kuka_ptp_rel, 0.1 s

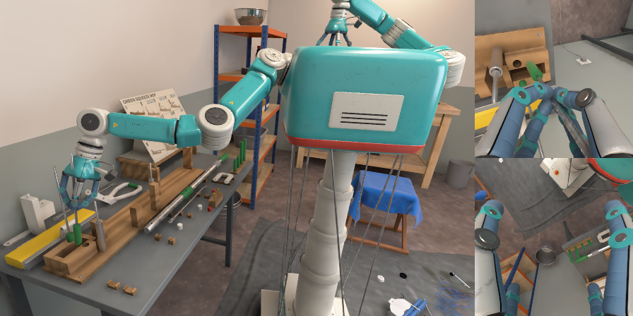R joints 110 20 -45 93 113 -115 16, 290 23 579, 0 0 -100, 0 100 0, 126, tips 0 -73 123, 72 0 123, 0 72 123, -72 0 123. L joints -55 27 85 66 40 -79 -71, -367 742 205, -31 24 -92, -87 -47 17, 1, tips 0 7 123, 10 0 123, 0 -8 123, -6 0 122. Torso joints 562. Base. Camera -920 296 584, 93 7 -37, 9 -99 4

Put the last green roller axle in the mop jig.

L: PTP_REL {A1 -0.12, A2 0.29, A3 -0.44, A4 -0.14, A5 0.61, A6 0.17, A7 -1.75}
L: GRIP(0.0)
L: SET_index({index_x 0.8, index_y -1.0, index_z 0.8})
